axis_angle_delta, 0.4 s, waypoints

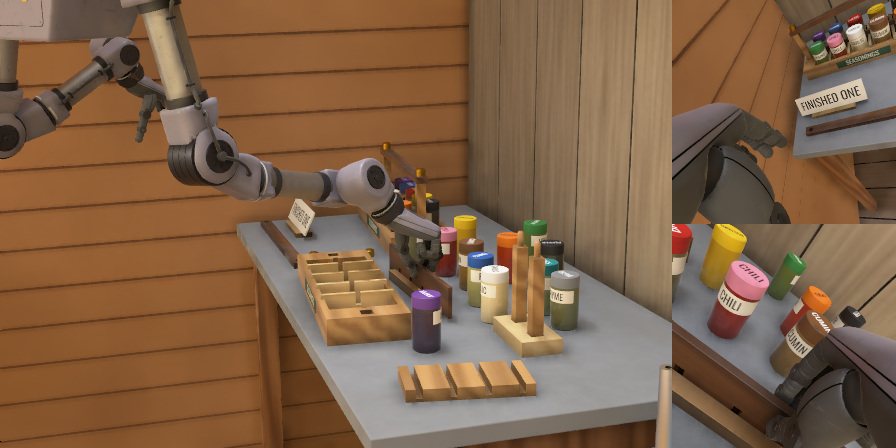R 501 -368 51, 8 0 -100, 90 -42 7, 2, tips 15 37 124, 21 54 126, 5 54 125, -11 40 61, -27 38 55. L 385 300 266, 0 0 -100, -100 0 0, 96, tips 15 12 123, 26 -105 124, 5 -106 125, -16 -106 122, -40 -102 103. Base. Camera -840 -1558 588, 67 70 -24, 72 -69 -3

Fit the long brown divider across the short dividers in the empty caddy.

right position: -0.2 0.1 3.0; rotation: -0.87 0.32 0.38 0.1; gripper: 0.0; thumb: 0.5 3.4 -1.8; index: -0.2 -2.0 -0.9; middle: 0.0 -1.5 -0.9; ring: 0.0 0.1 -0.4; little: 0.0 0.1 -0.3
left position: 0.0 0.0 0.0; thumb: 0.0 0.0 0.0
